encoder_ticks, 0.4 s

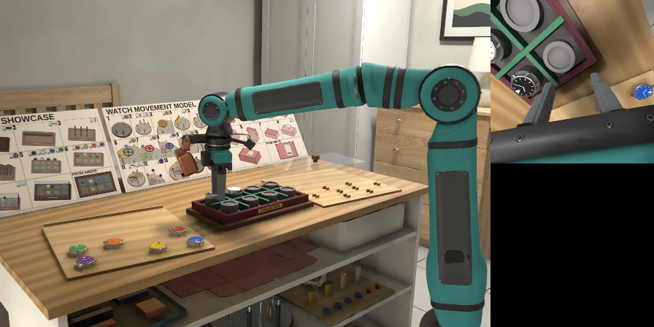R joints -4 1 101 0 78 -38, 664 38 93, 1 0 -100, -66 75 0, 54. Base. Camera 47 1175 485, 42 -88 -23, -90 -43 1
2007,2057,3193,2048,2936,1616,54,0,0,2048

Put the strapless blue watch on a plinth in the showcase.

1920,2057,3193,2054,2938,1237,54,0,0,2048
